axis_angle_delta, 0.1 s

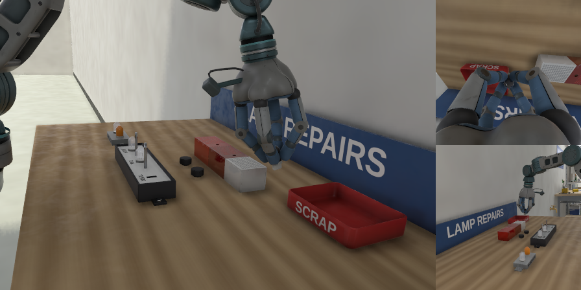R 659 -284 954, 21 -11 -97, 63 77 5, 14, tips 0 -16 157, 17 0 158, 0 17 156, -16 0 158. Base. Camera 340 -815 1130, 36 90 -27, 93 -36 5

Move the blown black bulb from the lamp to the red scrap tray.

position: 4.2 -3.1 -0.4; rotation: -0.48 -0.85 0.24 4.2; gripper: 0.0; thumb: 0.0 1.6 -0.8; index: -2.5 0.0 -1.5; middle: 0.0 -2.2 -1.2; ring: 2.5 0.0 -1.4
base: 0.0 0.0 0.0
